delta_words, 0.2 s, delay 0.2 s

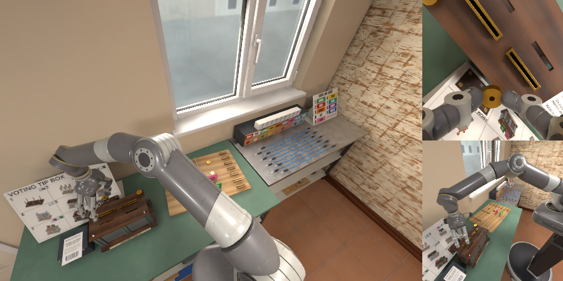R -503 735 371, 0 100 -2, -23 -2 -97, 19, tips 0 -23 175, 30 95 176, 0 19 176, -30 95 176. Base. Camera 964, 0 70 71, 100 0 0

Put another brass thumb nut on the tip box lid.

R left 57 down 9 near 42 ccw 15 close 15t500521491i500500500m500469485r500500500
